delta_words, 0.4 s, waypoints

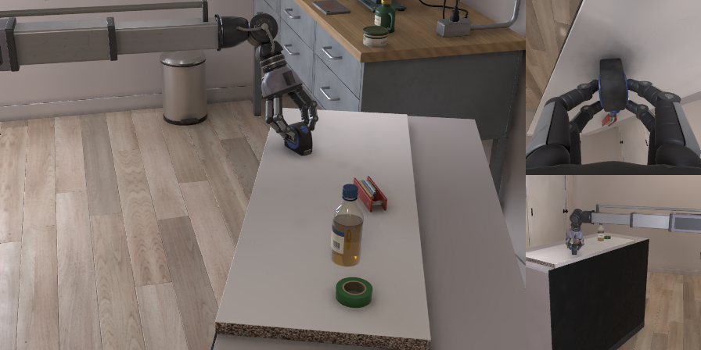R 85 742 1651, 35 86 -37, 82 -9 57, 33, tips 19 -25 146, 18 24 146, -18 26 146, -18 -23 147. Camera 818, 0 46 89, 100 -1 0

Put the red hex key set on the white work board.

R right 98 up 9 near 112 tipnear 6 cw 16 tipleft 3 open 33t500484500i500517500m500515500r500482500
